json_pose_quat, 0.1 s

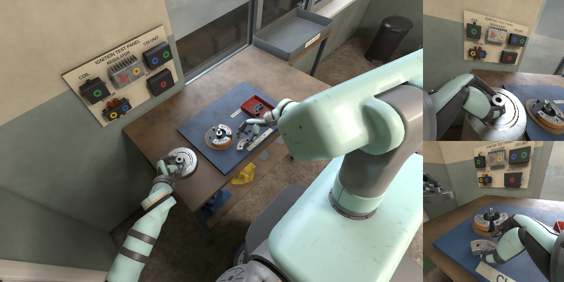R 440 -155 811, -8 73 -68, 99 10 0, 23, tips 12 15 104, 12 64 105, 6 36 62. L 506 110 893, 12 -81 -57, -99 -15 0, 12, tips 13 -22 104, 12 -55 105, 6 -38 52. Base. Camera 124 232 1529, 46 -33 -82, -68 -73 -9
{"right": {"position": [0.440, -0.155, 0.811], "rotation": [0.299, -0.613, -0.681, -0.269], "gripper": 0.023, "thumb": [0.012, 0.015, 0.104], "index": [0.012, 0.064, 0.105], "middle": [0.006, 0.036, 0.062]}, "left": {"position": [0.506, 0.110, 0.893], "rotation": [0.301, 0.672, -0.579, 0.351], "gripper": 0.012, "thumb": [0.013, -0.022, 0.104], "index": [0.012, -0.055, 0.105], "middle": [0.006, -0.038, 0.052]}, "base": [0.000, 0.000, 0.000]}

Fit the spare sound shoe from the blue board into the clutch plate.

{"right": {"position": [0.440, -0.151, 0.799], "gripper": 0.022, "middle": [0.006, 0.037, 0.061]}, "left": {"position": [0.506, 0.110, 0.895], "gripper": 0.000, "thumb": [0.018, -0.050, 0.092], "index": [0.018, -0.027, 0.092]}}
